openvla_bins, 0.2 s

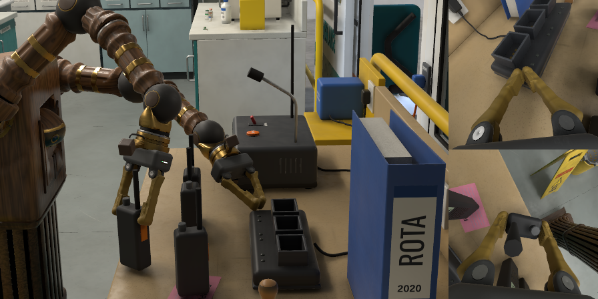R -169 116 1360, -26 97 -2, -75 -19 63, 55. L 70 111 1553, 50 68 -53, -82 18 -54, 0. Camera 640, -2 -95 -31

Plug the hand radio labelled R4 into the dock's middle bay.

134 110 122 128 111 123 116 128 128 128 128 128 128 0
